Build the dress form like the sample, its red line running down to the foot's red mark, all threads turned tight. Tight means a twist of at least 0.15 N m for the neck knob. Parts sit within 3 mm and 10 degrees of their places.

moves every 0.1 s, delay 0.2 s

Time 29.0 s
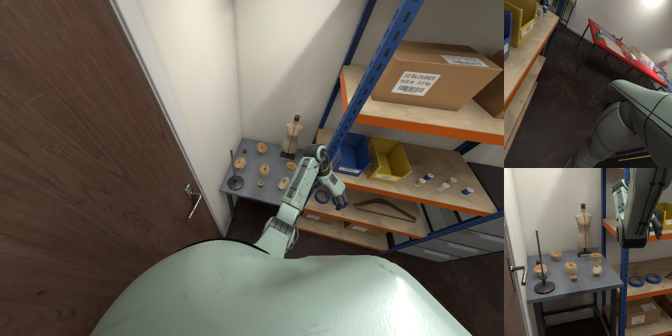C552 R590679350501600501577500437115t519487648i527625649m505626650r484626645e522647294 E469552

hold
R496501500500499500500t500503501i500496501m500496500r500496500
R489503500501497500500t500507501i500493501m500493500r500493500
R478506500502494499500t500505501m500495500r500495500
R466509501502491498500t500504500i500496500m500495500r500495500
R456512501503488498500t500501500i500501500m500499500r500496500
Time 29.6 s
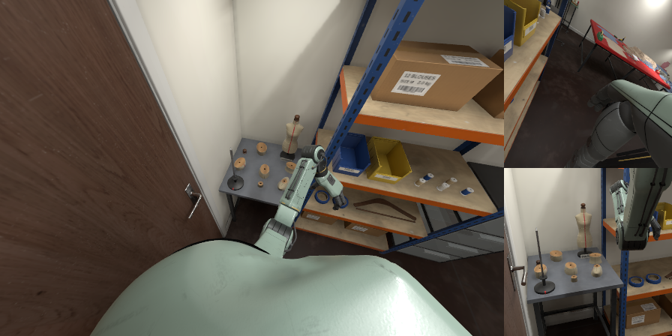C552 R586680350501600503579501439108t520492649i527619650m505621650r484621645e520649293 E469552

R451514501504486498500t500510502i500496501m500497500
R449515501504485499500t500501500i500499500r500499500
R448516501504485499500t500505501i500498500r500499500
R448516501504485499500t500515501i500493501m500495500
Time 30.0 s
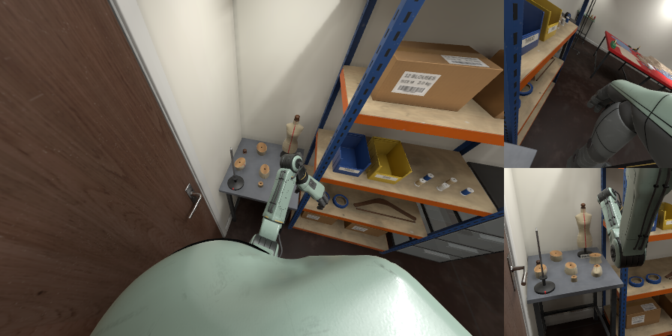C552 R567685351504600508590500455099t520498650i527616651m505617650r484617645e509657282 E469552

R448515501504485499500t500498499i500501499m500499500
R448515501504486500500t500499500i500500499m500499500
R448516501504486500500t500491498i500503499m500501500
R449516501504485500500t500496499i500501500m500501500
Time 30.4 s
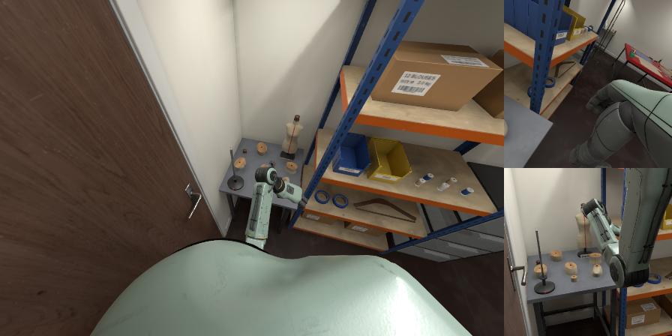C552 R544692352504599515597500477091t520503650i527613651m505614650r484616645e498662268 E469552

R449515501505485501500
R449512500504485501500
R450509498503485501500
R451503494503486501500
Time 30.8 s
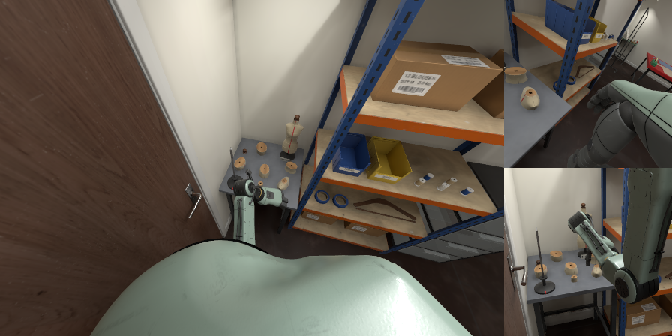C552 R521698353501598521600500499099t519498649i527615650m505615650r484616645e493665254 E469552

R452495488501486501500
R454488483500486501500
R455483481499487501500
R455481480499487501500
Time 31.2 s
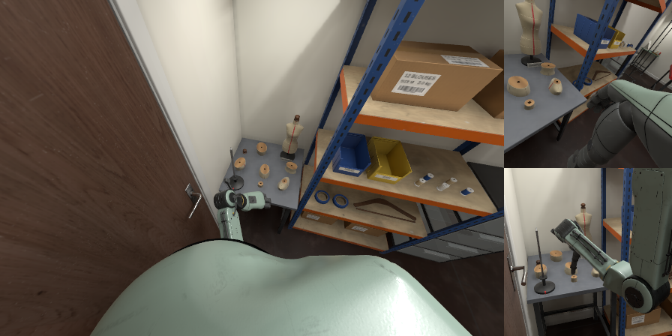C552 R499698349496597523598499521099t519497649i527615650m505615650r484616645e493665245 E469552

R454480479499487501500
R454481479498487501500
R455481480498486501500
R455481479498486501500
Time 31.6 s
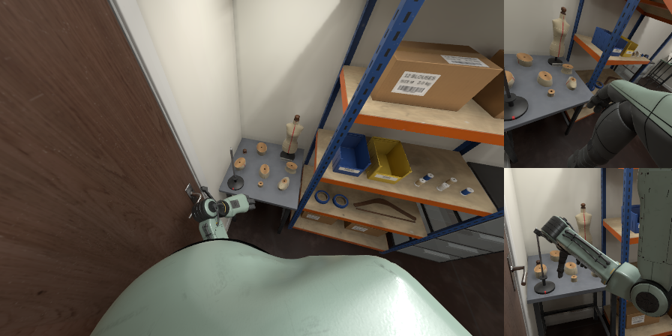C552 R479690339492597522592499540099t519497649i527615650m505615650r484616645e496665240 E469552

R456482477499487501500
R458484473500487502500
R461487468501487504500
R465489465503488506500
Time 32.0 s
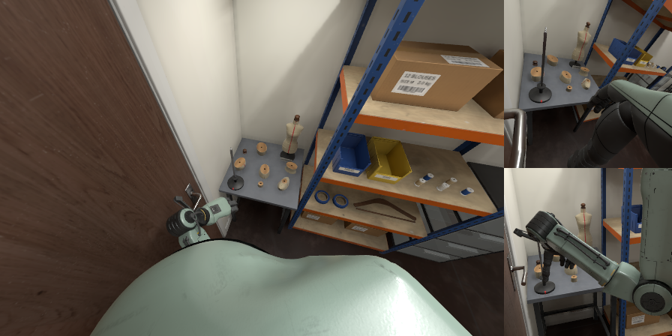C552 R460681329488597519582499557099t519497649i527615650m505615650r484616645e497665241 E469552

R468492463504489507500
R471494463504489507500
R472495464504490507500
R473495465504490507500
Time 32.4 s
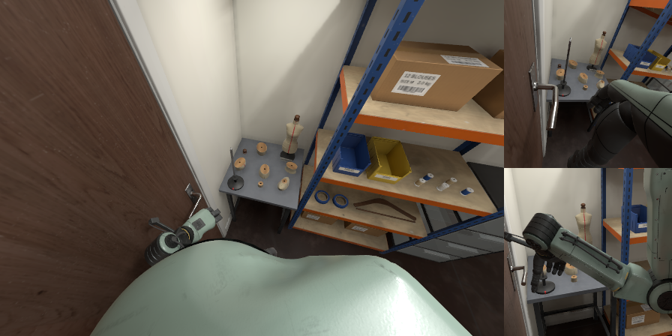C552 R444677314477595522570500571099t519497649i527615650m505615650r484616645e503665239 E469552

R473495465504490506500
R473495465503490506500
R473496466503490507500
R473496467504490507500
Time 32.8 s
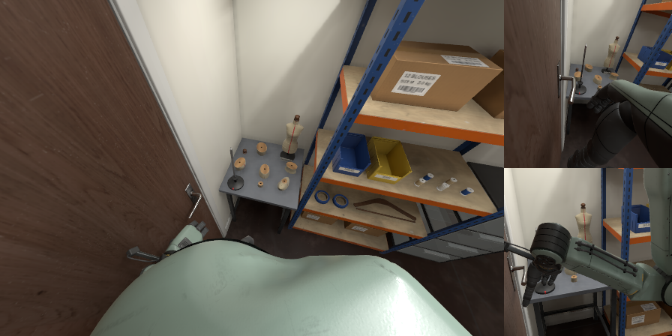C552 R432674298466591525559500581099t519497649i527615650m505615650r484616645e511664240 E469552

R478497473503492505500
R485498481501494503500
R491499490500497502500
R496499497
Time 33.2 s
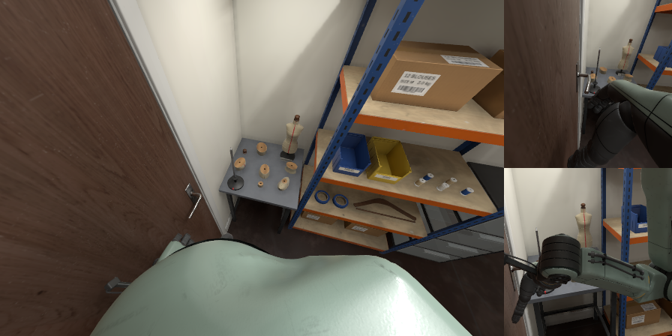C552 R421672285455586525548499588099t519497649i527615650m505615650r484616645e513663245 E469552

hold
R500500500
hold
R500502500
R500506500e502506500
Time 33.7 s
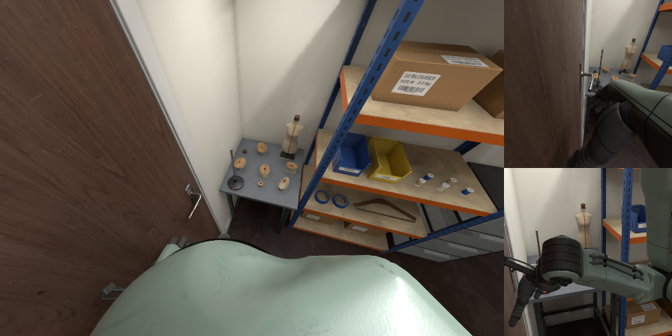C552 R420672283454585524546500589099t519497649i527615650m505615650r484616645e512663246 E469552

R500512500e501513500
R500518500e501518500
R500523500e503519500
R500523500e503519500
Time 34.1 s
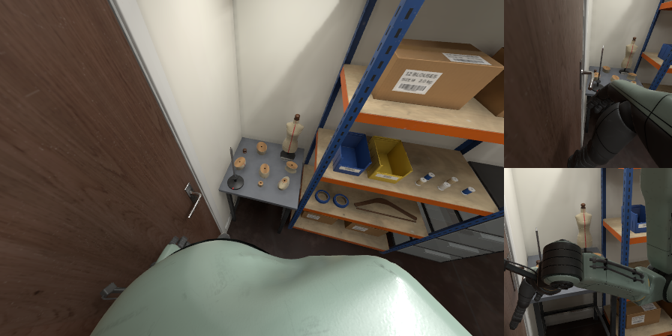C552 R420673283454585524546500589099t519497649i527615650m505615650r484616645e512663246 E469552

R500520500e502519500
R500519500e501519500
R500518500e500519500
R500518500e501519500
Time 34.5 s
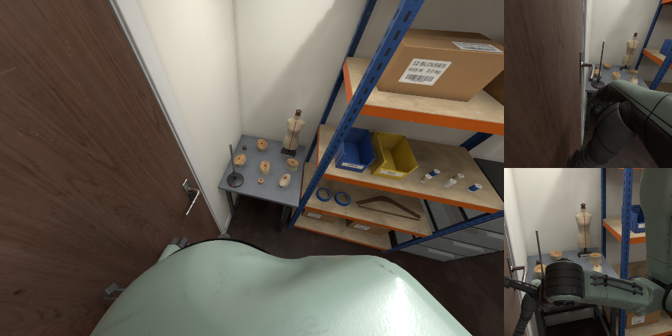C552 R420674283454585524546500589099t519497649i527615650m505615650r484616645e513663246 E469552

R500518500e500519500
R500519500e501519500
R500518500e500519500
R500518500e500519500
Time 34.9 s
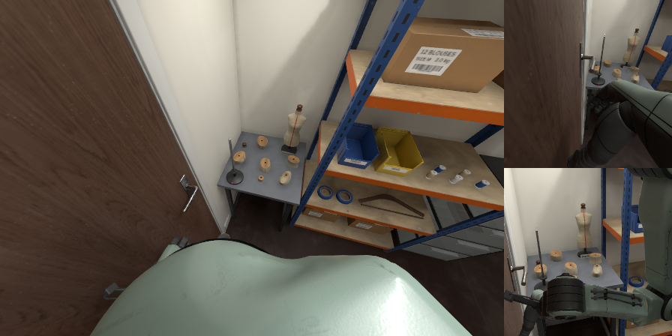C552 R420674283454585524546500589099t519497649i527615650m505615650r484616645e513663246 E469552

R500518500e500519500
R500518500e500519500
R500519500e501519500
R500519500e501519500
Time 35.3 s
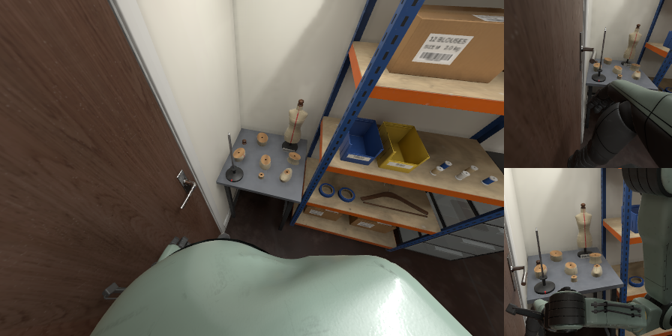C552 R420674283454585524546500589099t519497649i527615650m505615650r484616645e513663246 E469552

R500518500e500519500
R500515500e499520500
R500511500e497519500
R500506500e498511500
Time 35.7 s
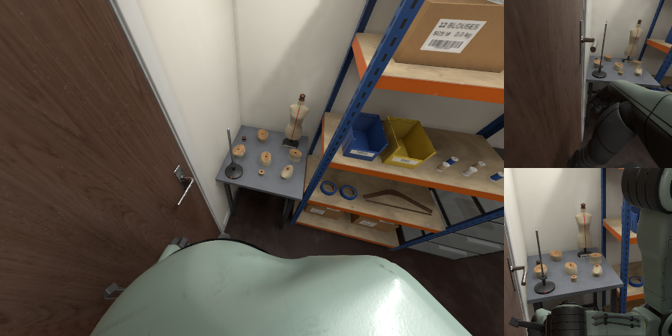C552 R420674283454585524546500589099t519497649i527615650m505615650r484616645e513663246 E469552

Re500503500
hold
hold
hold
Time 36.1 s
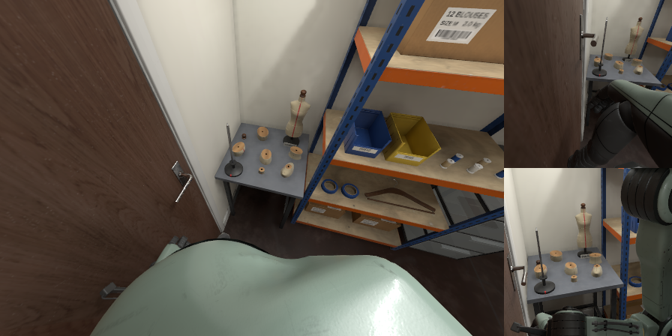C552 R420672283454585524546500589099t519497649i527615650m505615650r484616645e512664246 E469552

B500500499
B500500495
B500500489
B500500481
B500500475
B500500469
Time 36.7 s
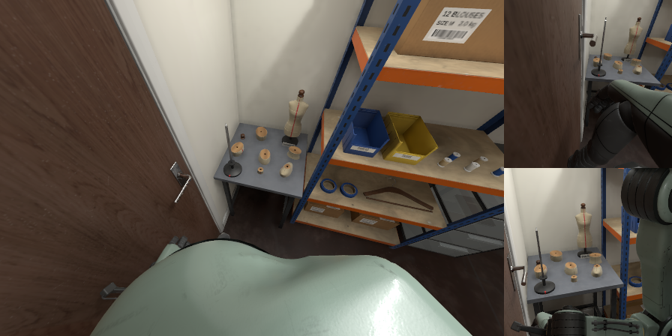C552 R420672283454585524546500589099t519497649i527615650m505615650r484616645e512663246 E469552

B500500463
B500500457
B500500452
B500500448
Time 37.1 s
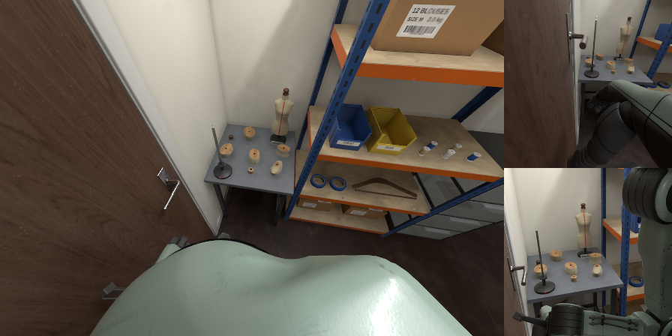C552 R420672283454585524546500589099t519497649i527615650m505615650r484616645e512663246 E469552

B500500444
B500500441
B500500438
B500500435
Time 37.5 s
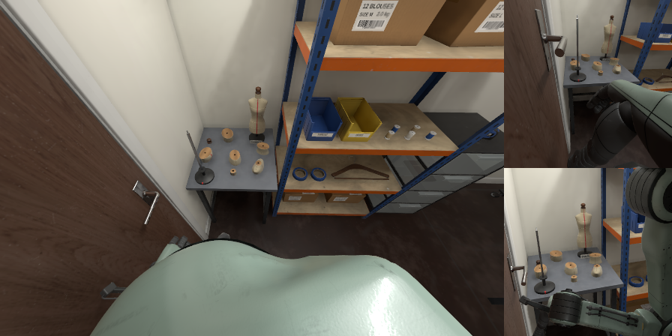C552 R420672283454585524546500589099t519497649i527615650m505615650r484616645e512663246 E469552

R500500501 B500500433
B500500432
B500500433
B500500433
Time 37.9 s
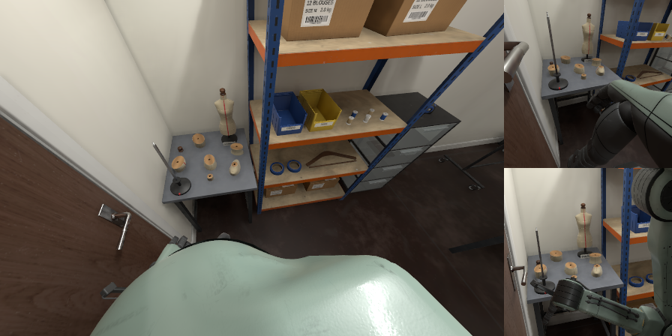C552 R420672283454585524546500589099t519497649i527615650m505615650r484616645e512663246 E469552

B500500433
B500500435
B500500438
B500500441
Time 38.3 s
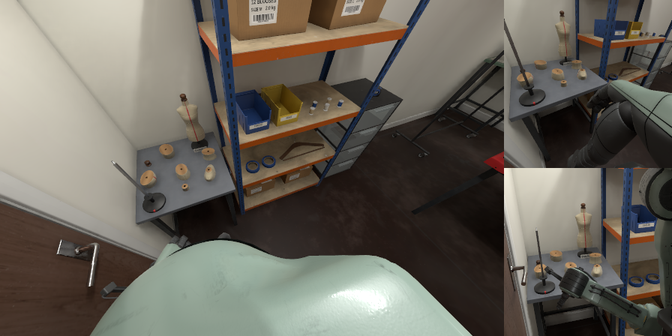C552 R420672283454585524546500589099t519497649i527615650m505615650r484616645e512663246 E469552

B500500444
B500500448
B500500452
R500500499 B500500458
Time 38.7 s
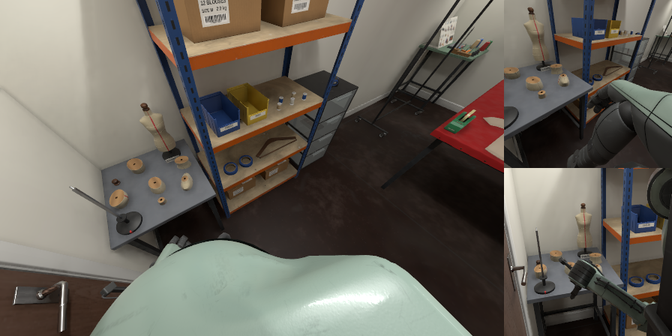C552 R420672283454585524546500589099t519497649i527615650m505615650r484616645e512663246 E469552

B500500464
B500500470
B500500475
B500500482
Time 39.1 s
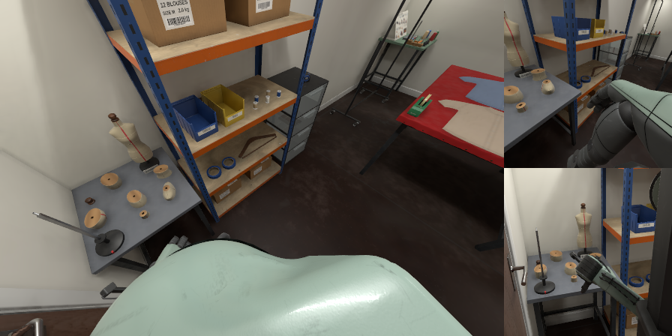C552 R420672283454585524546500589099t519497649i527615650m505615650r484616645e512663246 E469552

B500500489
hold
B505500499
B513500500
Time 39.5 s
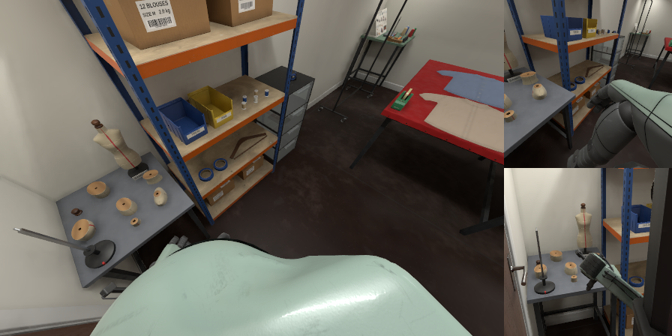C552 R420672283454585524546500589099t519497649i527615650m505615650r484616645e512663246 E469552

R499500501 B524500500
B533500500
B542500500
B548500499
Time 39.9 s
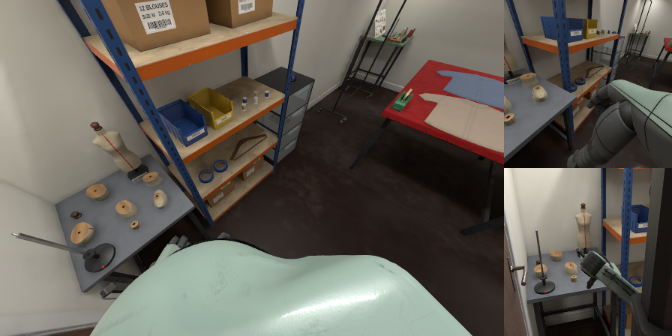C552 R420672283454585524546500589099t519497649i527615650m505615650r484616645e512663247 E469552

B554500499
B557500499
B559500500
B558500499
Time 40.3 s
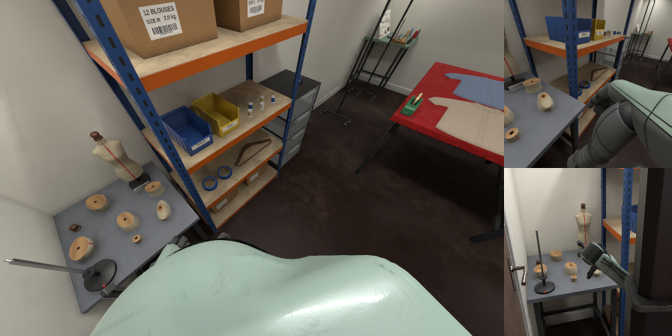C552 R420672283454585524546500589099t519497649i527615650m505615650r484616645e512663246 E469552

B556500499
B552500499
B547500500
B539500500
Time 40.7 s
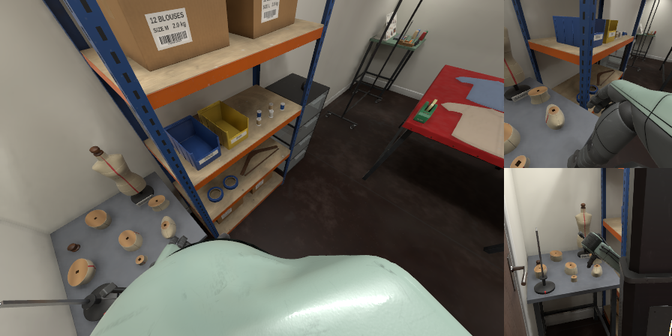C552 R420672283454586524546500589099t519497649i527615650m505615650r484616645e512663245 E469552

B531500500
B522500499
B511500499
B503500504
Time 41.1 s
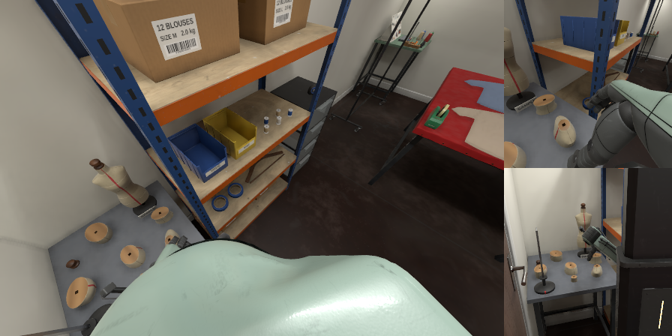C552 R420672283454586524546500589099t519497649i527615650m505615650r484616645e512663245 E469552

B500500515
B499500530
R499501500 B499500542
R499501500500499500500 B500500549
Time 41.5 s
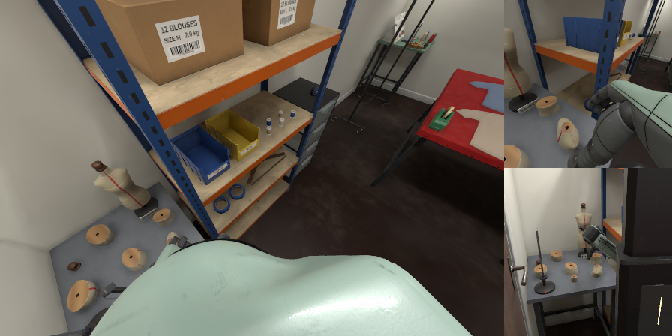C552 R420672283454585524546500589099t519497649i527615650m505615650r484616645e512663246 E469552

R500500499 B501500551
B500500547
B500500537
B500500524
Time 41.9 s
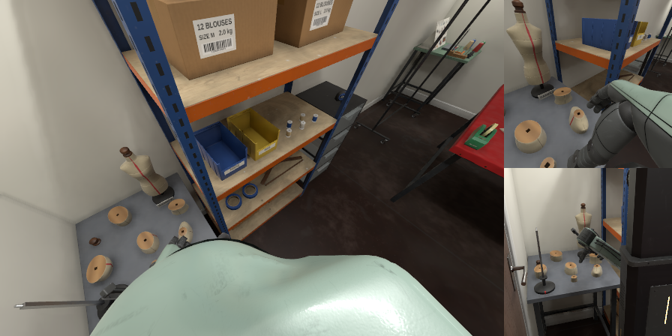C552 R420672283454585523545500589099t519497649i527615650m505615650r484616645e513663246 E469552

hold
R500500501
hold
hold
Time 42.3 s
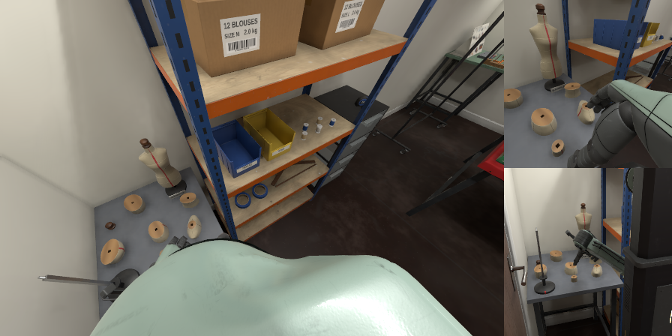C552 R420672283454585524546500589099t519497649i527615650m505615650r484616645e513663246 E469552

hold
E503500
E519500
E548500
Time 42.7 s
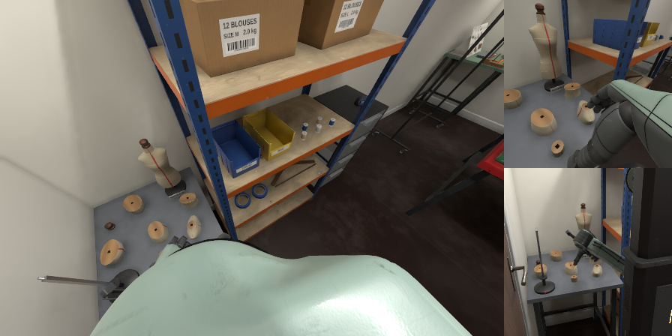C552 R420672283454585523546500589099t519497649i527615650m505615650r484616645e513663246 E469552

E583500
E611500
E628500
E630500
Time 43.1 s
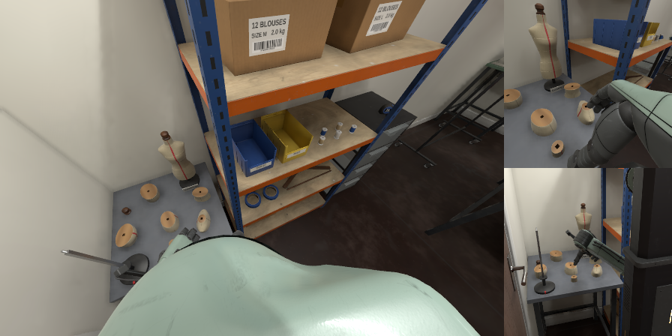C552 R429672296458585531560500580099t519497649i527615650m505615650r484616645e514663243 E478552

E617500
E591500
E555500
hold
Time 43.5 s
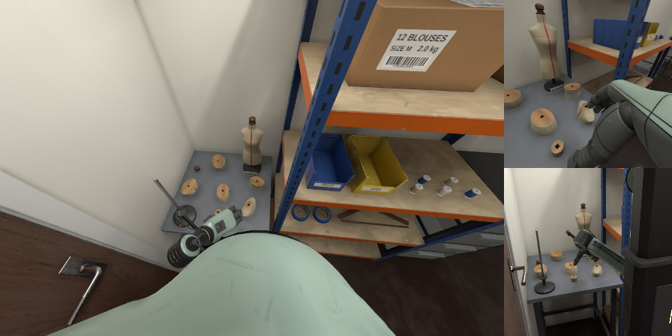C552 R472672324481585548593500537099t519497649i527615650m505615650r484616645e517663234 E510552

hold
hold
hold
hold
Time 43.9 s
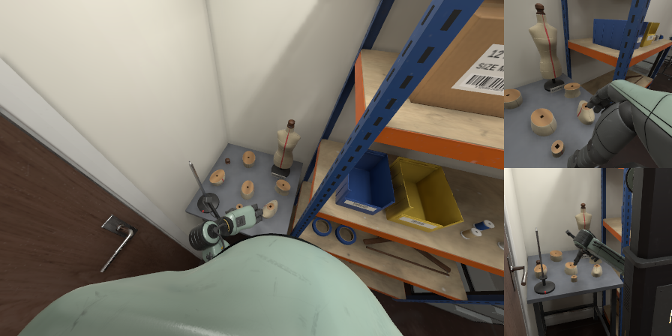C552 R489672327490585551598500519099t519497649i527615650m505615650r484616645e517663231 E521552

hold
R501501506
R501503514501500500500
R502505525502500500500
R504506535502500500500
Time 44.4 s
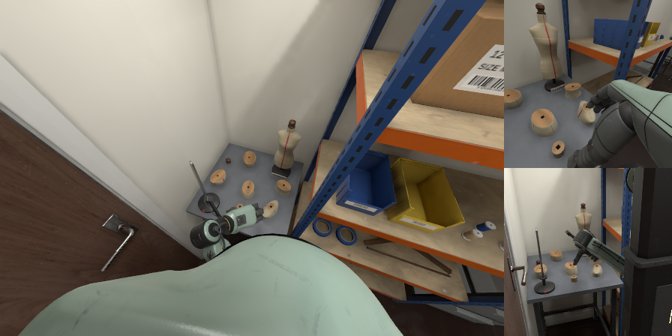C552 R490673329490585551598500519099t519497649i527615650m505615650r484616645e517663231 E521552

R505508543503501500500
R505509547503501501500
R505509549503500501500
R505509550504500500500
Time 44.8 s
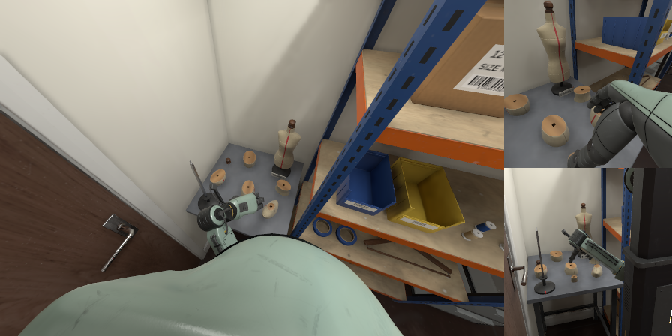C552 R492676346490584554598500518099t519497649i527615650m505615650r484616645e510665237 E521552

R505509551504501500500
R505509551504501500500
R505509550504500500500
R505509550504500500500
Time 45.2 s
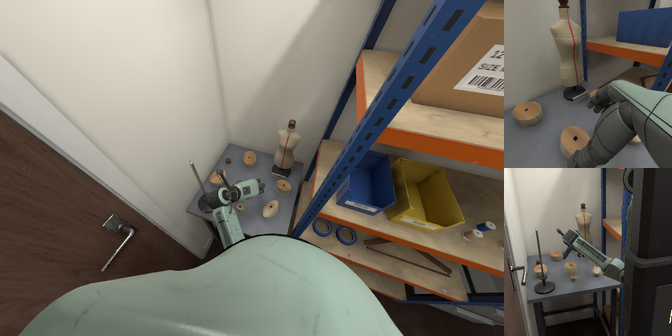C552 R494680368489581557598500518099t519497649i527615650m505615650r484616645e503665250 E521552

R505509550504501501500
R505509550503501501500
R505509550503500500500
R505509549504500500500
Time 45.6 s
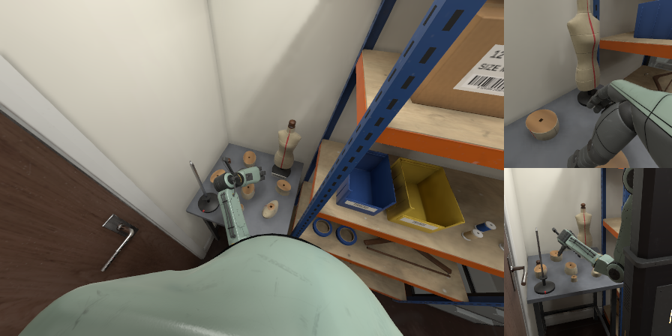C552 R496684390489578561598501517099t519497649i527615650m505615650r484616645e498663265 E521552

R504508544
R504506538503500500500
R503504528
R502503518
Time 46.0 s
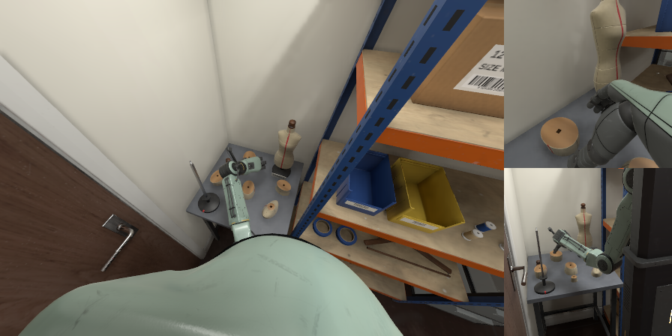C552 R498688411489576564598500517099t519497649i527615650m505615650r484616645e496658281 E521552

R500501509501501500500
R500500502
hold
hold
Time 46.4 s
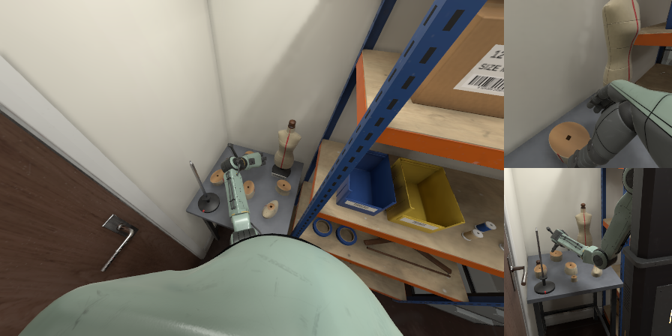C552 R499689418489575566599500517099t519497649i527615650m505615650r484616645e495655288 E521552

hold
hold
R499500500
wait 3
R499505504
